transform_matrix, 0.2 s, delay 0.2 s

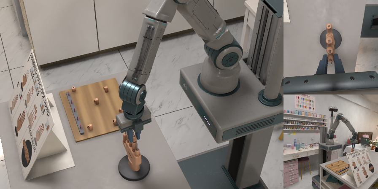R 464 145 199, 0 -1 -100, -100 -9 0, 16. Base. Camera 796 1143 1470, -24 -66 -71, -93 35 -1
matrix: 0.089 -0.996 0.002 0.464 -0.996 -0.089 -0.010 0.145 0.010 -0.001 -1.000 0.199; gripper: 0.016
base: 0.000 0.000 0.000

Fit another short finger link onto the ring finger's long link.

matrix: 0.089 -0.996 0.004 0.464 -0.996 -0.089 -0.010 0.145 0.010 -0.003 -1.000 0.193; gripper: 0.006
